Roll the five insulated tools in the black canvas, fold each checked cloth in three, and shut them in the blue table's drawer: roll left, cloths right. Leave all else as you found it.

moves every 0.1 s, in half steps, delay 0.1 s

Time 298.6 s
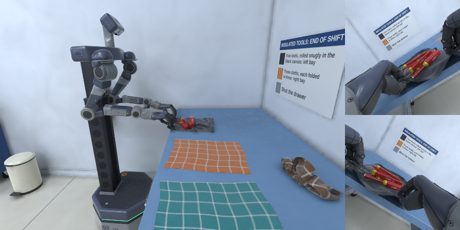C518 R491609540556582510583444497000t514546621i522556626m504554624r487551622l473553609e363579532 L497609583553582478419556514000t514455622i521443625m504447624r487450621l473448609e373580616

R510484496502500510500e520508514 L510486502502500512500e518508476
R512482496502500512500e526510516 L512484502500500512500e524512482
R514482496502500514500e532516506 L514482500500500512500
R512482498500500514500 L512484500502500514500
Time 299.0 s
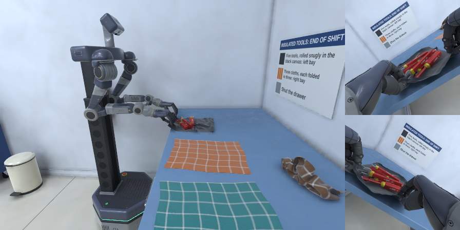C518 R493606539550586511587451496000t514547621i522556626m504554624r487551622l473553609e368581534 L499606583546586479414550514000t514455622i521443625m504447624r487450621l473448609e377581612

R512482496500500512500 L512482502502500514500
R512482496502500512500 L514482502500500512500
R514482496502500512500 L514482500500500512500
R514482498500500512500 L512484500502500512500
